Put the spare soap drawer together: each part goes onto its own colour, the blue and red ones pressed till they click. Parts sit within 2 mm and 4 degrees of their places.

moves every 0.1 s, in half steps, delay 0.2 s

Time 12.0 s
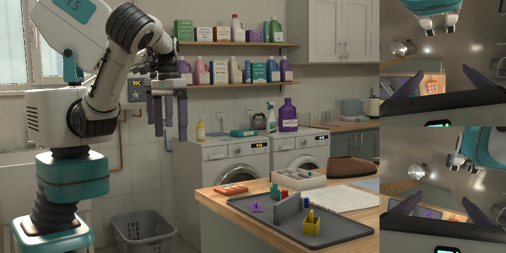C506 R484540523500600500444500583128e470470449 L470537590500600500444500583128e418484642

hold
B501500498
B502500492
B504500483
B506500474
L502500499 B508500467
B510500460
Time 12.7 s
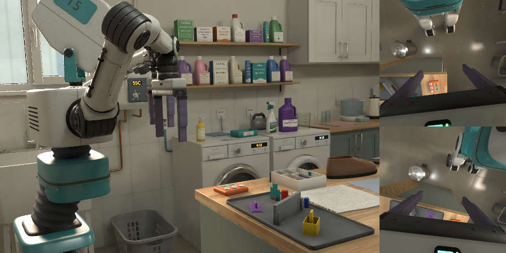C506 R484540520500600500447500585128e469470447 L473537588500600500447500585128e422484642

R499500498 B512499452
B514499445
B516499439
R502500499 B517499434
B517499430
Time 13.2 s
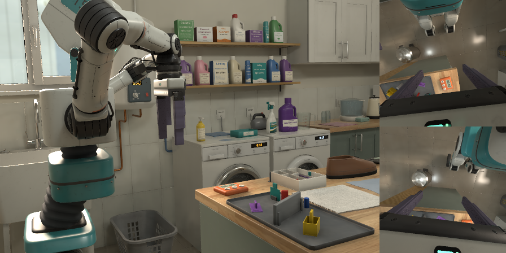C506 R485540507500600500463500593128e458470438 L486537575500600500463500593128e444484639

L500500497 B518499426
B519499423
B520498421
B520498420
B520499419
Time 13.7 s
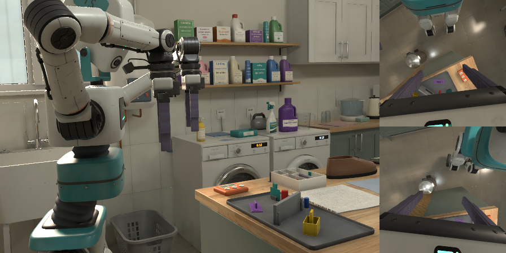C506 R482540486500600500490500600128e437470429 L502537552500600500490500600128e478484625

B520499419
B520498420
B520498423
B519499426
B517499429
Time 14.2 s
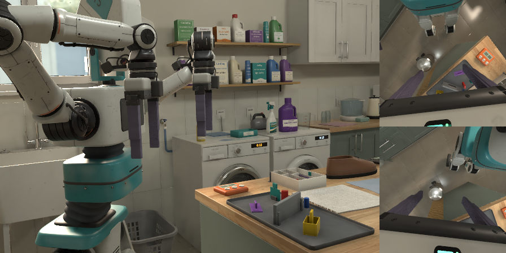C506 R472540466500600500521500598128e411470425 L511537522500600500521500598128e511484599

B516499434
B515499440
B514499446
L501500502 B512500452
B510500459
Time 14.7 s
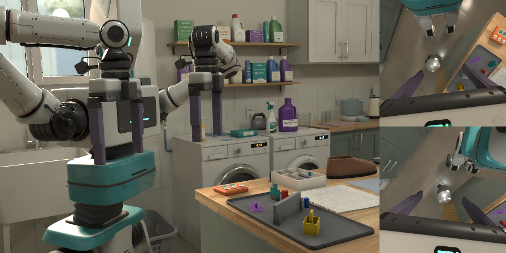C506 R459540452500600500545500589128e389470428 L511537497500600500545500589128e531484570

B508500466
R501500502 B507500474
B505500482
L501500502 B502500491
hold
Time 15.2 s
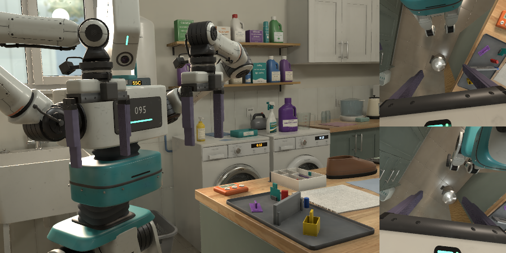C506 R451540447500600500557500582128e378470433 L509537484500600500557500582128e539484552

hold
hold
hold
hold
R500500500
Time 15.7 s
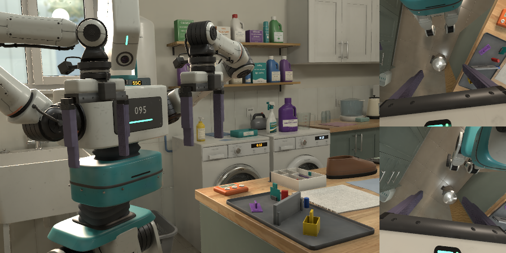C506 R451540447500600500558500582128e377470433 L509537483500600500558500582128e540484550

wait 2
L513506510500496500460
L531514523500488500460
L558526541500480500460
L578534556500472500460
L588540565500468500460
L592542567500468500460e529528587
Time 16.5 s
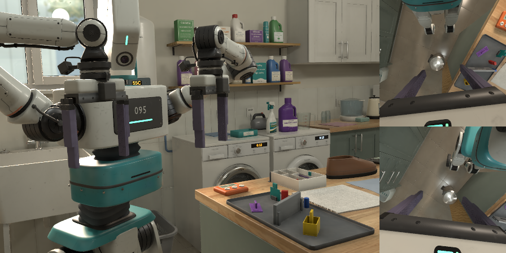C506 R451540447500600500558500582128e377470433 L516540488500600500550500586101e544487557

L595544568500466500475e522528585
L595542568502466499500e516530582
L594542570502466499500e510532577
L595542568502466499500e505532573
L595542568500466500500e501532566
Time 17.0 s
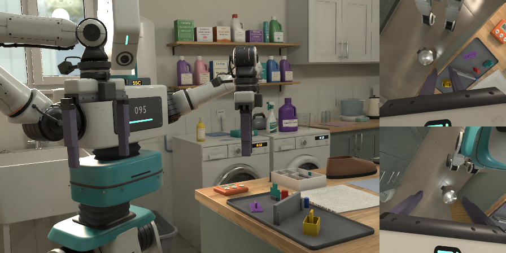C506 R451540447500600500558500582128e377470433 L541552506500600499521501598037e551495581

L595542568500466500500e497528561
L593542569502468499500
L595542568502468499500
L595544568502466499500
L591548566502466499500
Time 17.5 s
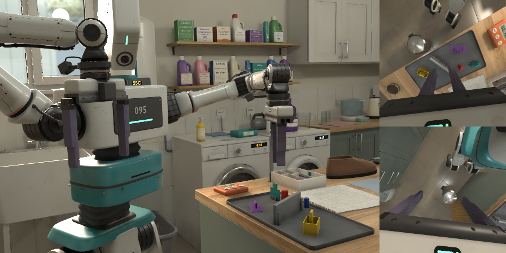C506 R451540447500600500558500582128e377470433 L567564525499600500489500599037e552504599

L579556557500472497500
L565564546500478497500
L541556529500486500500
L520540512500492500500
L508522504
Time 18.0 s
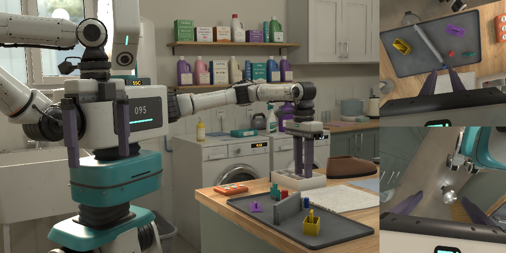C506 R451540447500600500558500582128e377470433 L590579542500600500461500592037e551512606

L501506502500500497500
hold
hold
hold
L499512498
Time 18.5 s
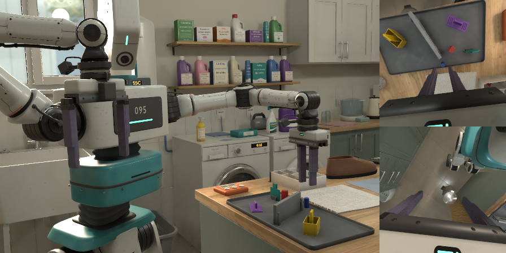C506 R451540447500600500558500582128e377470433 L593584544500600500458500591037e551514606

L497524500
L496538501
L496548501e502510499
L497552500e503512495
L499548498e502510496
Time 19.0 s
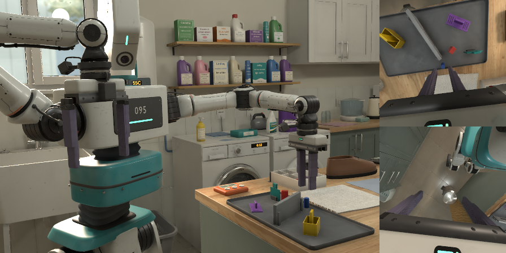C506 R451540447500600500558500582128e377470433 L592589544500600500458500591037e551516606

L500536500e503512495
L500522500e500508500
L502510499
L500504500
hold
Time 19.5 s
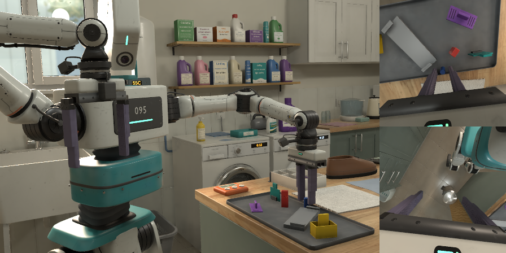C506 R451540447500600500558500582128e377470433 L592600544500600500458500591037e552518605

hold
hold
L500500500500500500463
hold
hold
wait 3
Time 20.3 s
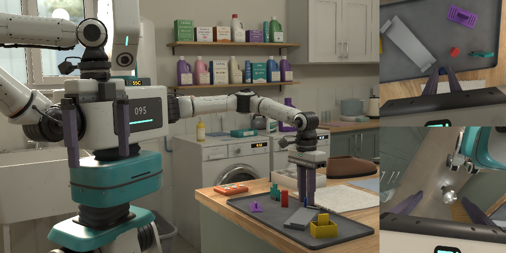C506 R451540447500600500558500582128e377470433 L592601544500600500458500591017e551518605

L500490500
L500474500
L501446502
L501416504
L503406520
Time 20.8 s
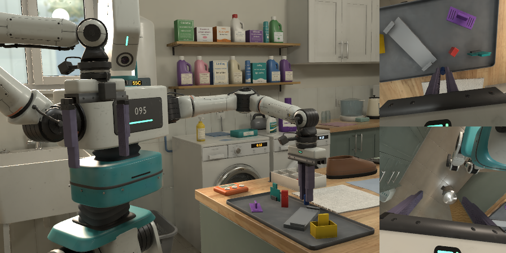C506 R451540447500600500558500582128e377470433 L592597544500600500458500591016e551518606

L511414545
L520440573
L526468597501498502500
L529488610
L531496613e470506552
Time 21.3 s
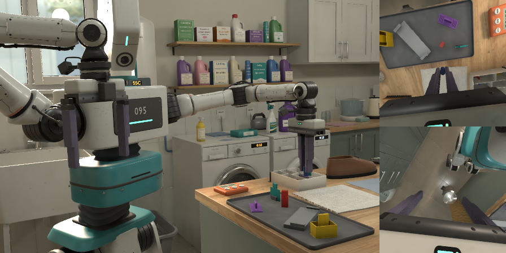C506 R451540447500600500558500582128e377470433 L595576556500600500458500591016e548512613

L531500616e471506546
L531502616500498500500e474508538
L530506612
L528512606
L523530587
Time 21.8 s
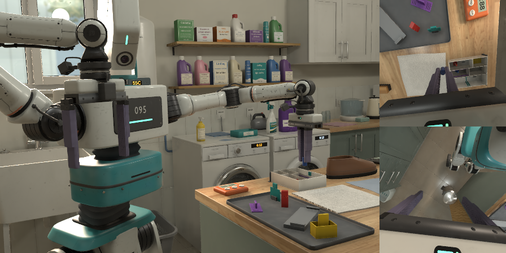C506 R451540447500600500558500582128e377470433 L604575588499600499457501590016e541515626

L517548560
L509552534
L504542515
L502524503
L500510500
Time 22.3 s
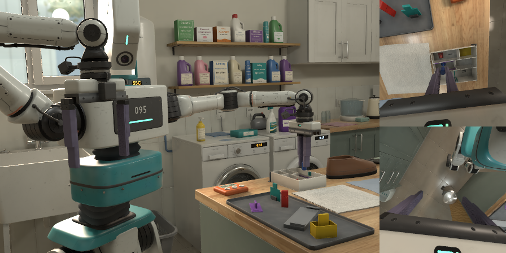C506 R451540447500600500558500582128e377470433 L608585605499600500457500590016e538518630

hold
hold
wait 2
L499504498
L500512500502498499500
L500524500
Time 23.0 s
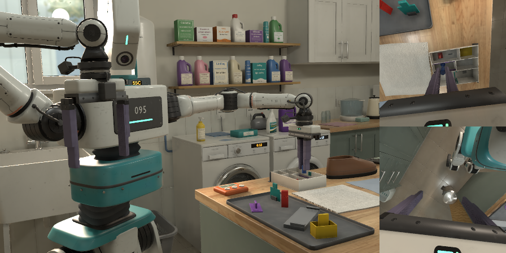C506 R451540447500600500558500582128e377470433 L609587605500600500457500590016e538519630

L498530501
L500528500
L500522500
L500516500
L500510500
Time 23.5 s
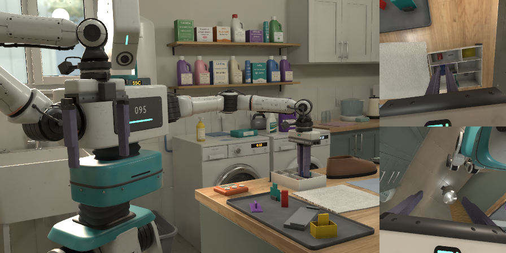C506 R451540447500600500558500582128e377470433 L608594606500600500456500590016e538520630

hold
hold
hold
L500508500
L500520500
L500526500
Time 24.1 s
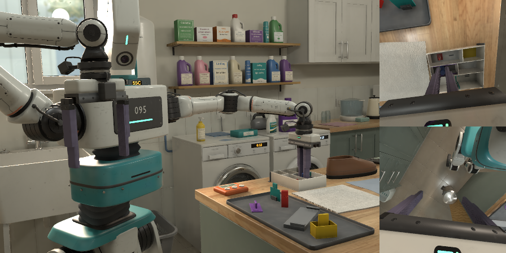C506 R451540447500600500558500582128e377470433 L608596605500600500456500590016e538520630

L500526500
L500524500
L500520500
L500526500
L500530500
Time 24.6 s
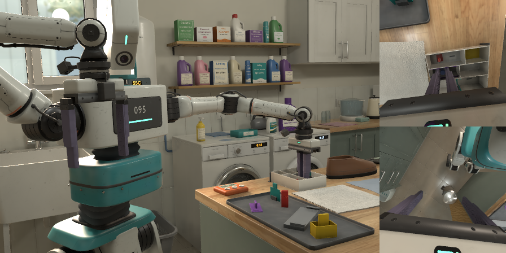C506 R450540447500600500558500582128e377470433 L608601605501600500456500590016e538521629

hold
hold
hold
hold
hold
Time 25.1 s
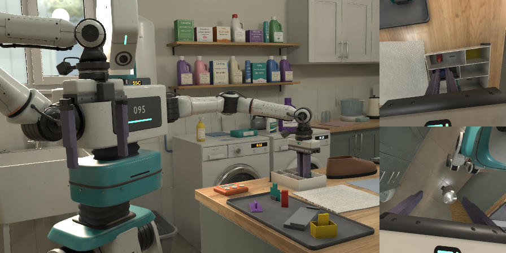C506 R450540447500600500558500582128e377470433 L608602605501600501456500590016e538521629

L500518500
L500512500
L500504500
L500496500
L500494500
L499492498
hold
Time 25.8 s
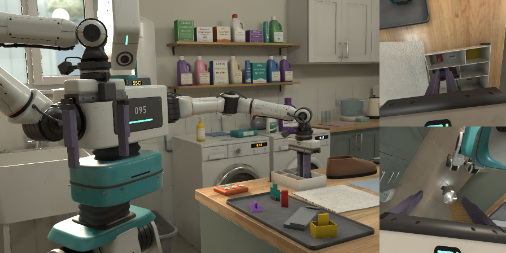C506 R451540447500600500558500582128e377470433 L608601605500600500456500590016e538521629

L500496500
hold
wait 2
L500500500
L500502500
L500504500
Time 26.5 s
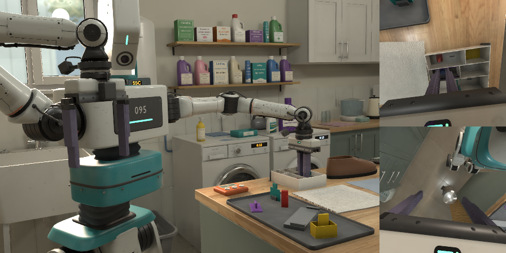C506 R451540447500600500558500582128e377470433 L608601605500600500456500590016e538521630

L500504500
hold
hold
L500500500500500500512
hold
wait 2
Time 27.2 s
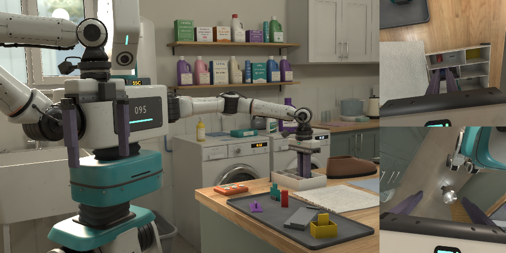C506 R451540447500600500558500582128e377470433 L609602605501600500456500590016e538521629

hold
hold
L498498501
L498484501
L500464500
L499434496
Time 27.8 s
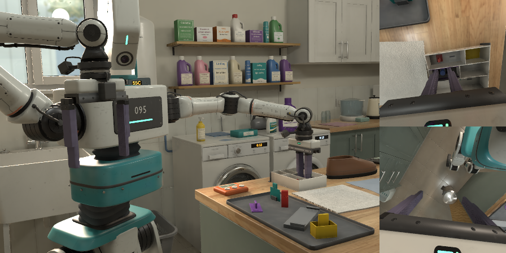C506 R451540447500600500558500582128e377470433 L608601605501600500456500590028e538521630

L495412491498504501500
L484412474501510502500e499478498
L475424453501516502500
L465450428500526500500
L455478411500532500500
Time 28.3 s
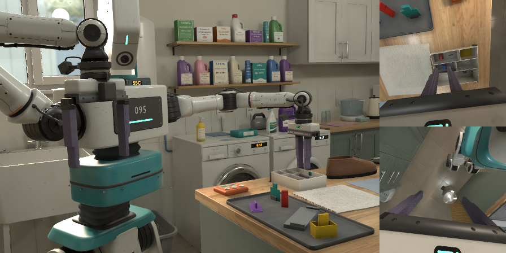C506 R451540447500600500558500582128e377470433 L607583603500600500459500591028e537518631

L448492403501534502500
L446498400500536503500
L446502400498536501500
L447502399498536501500e520486471
L447500399498536501500e526482462
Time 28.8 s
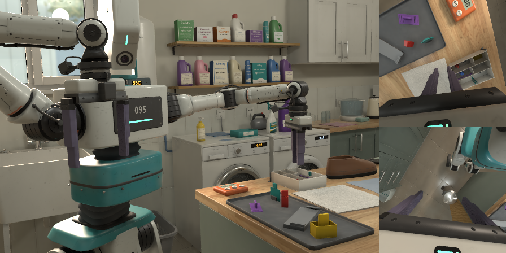C506 R451540447500600500558500582128e377470433 L594576579501600501488499599028e539516629

L450504402498534501500e526486459
L454516414498530501500
L462524430498526501500
L475526456498516501500
L487522477498508501500
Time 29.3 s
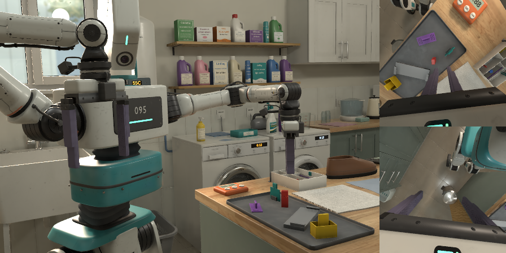C506 R451540447500600500558500582128e377470433 L580578552501600501520499598028e545513619

L495512491
hold
hold
hold
hold
L497508502500500500506
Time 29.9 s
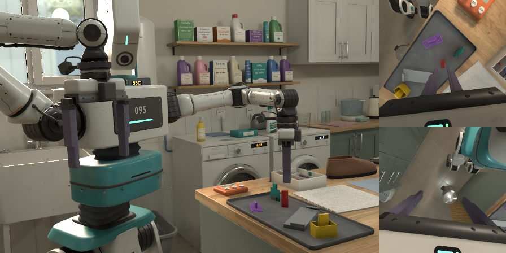C506 R451540447500600500558500582128e377470433 L577582546500600500528500596028e547513615

L494518505
L492532503500498500500
L492540503
L495542504
L498538501
L500530500
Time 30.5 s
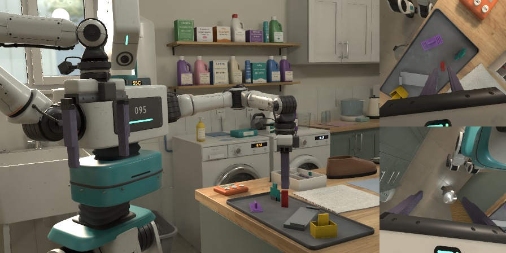C506 R451540447500600500558500582128e377470433 L575588547500600500527500596034e547515616

L500520500
L500510500
hold
L500500500
hold
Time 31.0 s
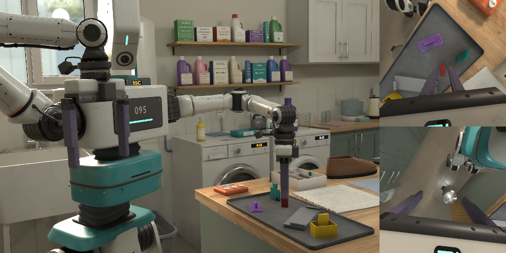C506 R451540447500600500558500582128e377470433 L575595547500600500527500596034e547518616

hold
L500500500500500500466
hold
hold
hold
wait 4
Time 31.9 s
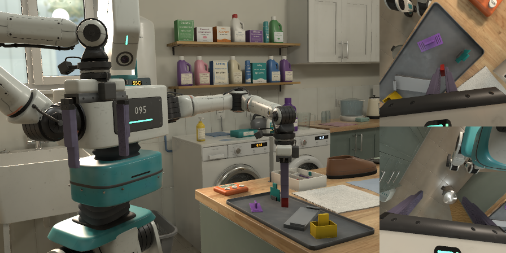C506 R451540447500600500558500582128e377470433 L575596547500600500527500596013e547518616

L500490500
L500474500
L501450502
L502422503500498500500e495472504
L507408515500494500500
L516414536501486502500
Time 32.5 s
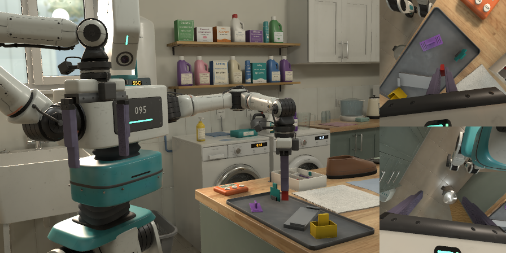C506 R451540447500600500558500582128e377470433 L575587547500600500527500596013e547516616

L527436560501476502500
L538464583500468500500
L544484598500462500500
L548496602502460499500
L548500602502460499500
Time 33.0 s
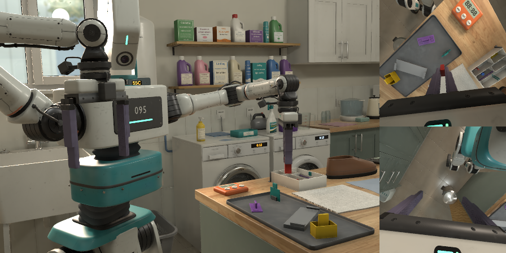C506 R451540447500600500558500582128e377470433 L582570562500600499507501600013e542513623

L548502602503460500500
L546506599503460500500
L542516592502464499500
L535530577502472499500
L526548551502480499500
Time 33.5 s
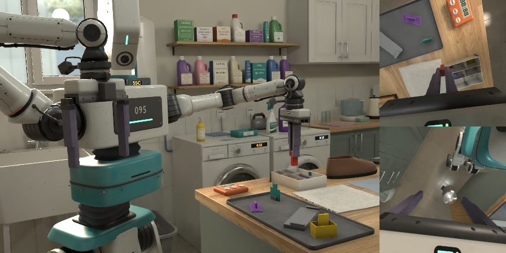C506 R451540447500600500558500582128e377470433 L595571590499600500469500595013e536516632

L514552527502488499500
L506540511
L501524502
hold
hold
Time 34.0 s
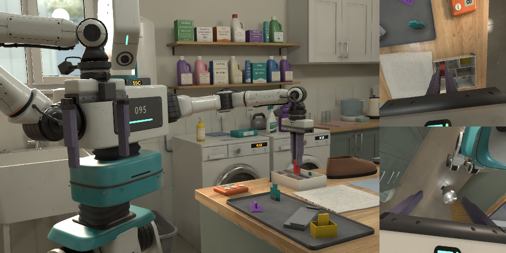C506 R451540447500600500558500582128e377470433 L600582600500600501456499590013e534519634

hold
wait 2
L500504500
L500508500499500498500
L500516500
L500520500
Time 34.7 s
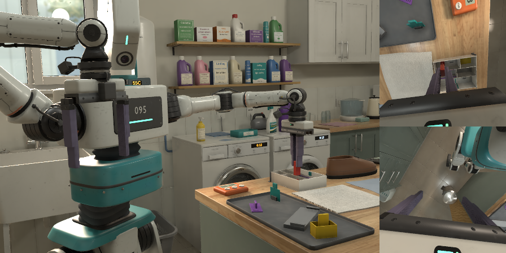C506 R451540447500600500558500582128e377470433 L600583600500600500456500590013e534519634

L499518498
L502514499
L500510500
L500506500
hold
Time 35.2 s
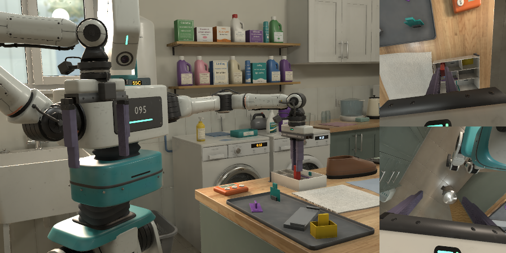C506 R451540447500600500558500582128e377470433 L600587600500600500456500590013e533520635

hold
L500500500
hold
L500502500
L500508500
L500518500
L500528500
L500534500
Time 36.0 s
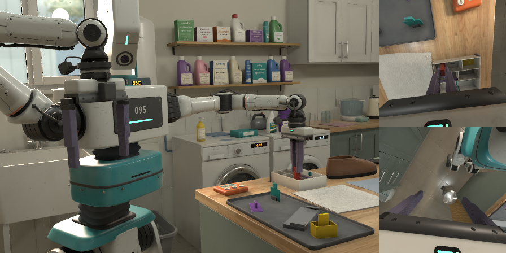C506 R451540447500600500558500582128e377470433 L600589600500600500456500590013e533520635

L500530500
L500522500
L500518500
L500522500
L500526500
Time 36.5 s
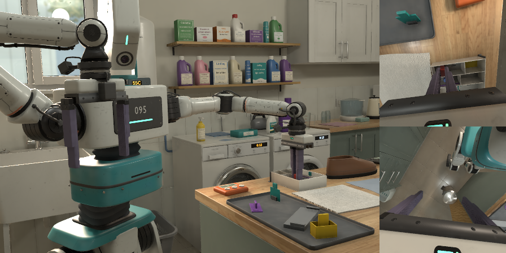C506 R451540447500600500558500582128e377470433 L600595600501600500456500590013e533521635

L498528501
L498528501
hold
hold
hold
